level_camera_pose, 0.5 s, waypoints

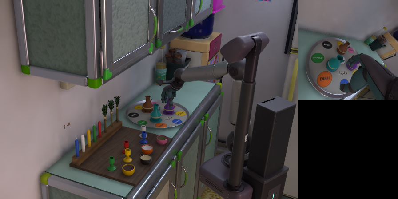R 123 855 1845, -1 100 1, -34 -1 94, 67, tips 15 6 125, 24 88 126, 6 88 126, -10 40 66, -22 39 59. Base. Camera 976, 1 41 91, 100 -3 0
R531714711499600501466499594067t500500500i500500500m500500500r500500500l500500500 B500500500

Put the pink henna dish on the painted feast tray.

R524725657500600500471500596068t500499500i500501500m500501500
